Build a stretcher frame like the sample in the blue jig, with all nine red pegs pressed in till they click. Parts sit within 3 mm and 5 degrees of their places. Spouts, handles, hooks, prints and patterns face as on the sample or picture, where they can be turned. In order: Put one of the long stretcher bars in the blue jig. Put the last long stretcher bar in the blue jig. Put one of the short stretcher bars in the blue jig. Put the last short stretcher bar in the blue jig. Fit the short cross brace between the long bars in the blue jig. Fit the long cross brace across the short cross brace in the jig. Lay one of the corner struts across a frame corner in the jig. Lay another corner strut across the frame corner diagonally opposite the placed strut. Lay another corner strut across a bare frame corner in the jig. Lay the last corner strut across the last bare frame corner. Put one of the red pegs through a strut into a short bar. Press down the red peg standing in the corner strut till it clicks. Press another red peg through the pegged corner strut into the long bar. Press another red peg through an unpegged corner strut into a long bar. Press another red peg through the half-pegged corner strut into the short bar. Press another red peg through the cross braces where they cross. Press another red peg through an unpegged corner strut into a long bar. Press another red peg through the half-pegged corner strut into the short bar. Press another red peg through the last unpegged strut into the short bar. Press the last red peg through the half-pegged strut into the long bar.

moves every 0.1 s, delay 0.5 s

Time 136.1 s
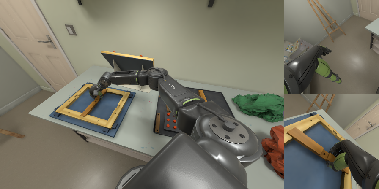C545 R419627365491599504403490523024t514526624i522566626m503565626r487565621l473562609e520567340 L370533212501600499596499471096t515512623i521394624m504394625r487393622l472396602e408523140 E462545

hold
hold
hold
hold
hold
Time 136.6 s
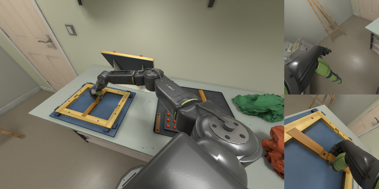C545 R419629365499600501403499524024t514526624i522566626m503565626r487565621l473562609e515567339 L370533212501600499596499471096t515512623i521394624m504394625r487393622l472396602e408523141 E462545

Rt500512498i499494499m501497499r500498499e498496501
R502500500t499500500i500499500m500499500r500499500
Rt500498500i500502500m500502500r500502500l500502500
Rt500496500i501504500m499504500r500504500l500505500
R502499500t500495500i500507500m500509500r500509500l500513500
R501497500t501495500i499507500m500507500r500507500l500511500
R501492500t501497500m501504500l500508500
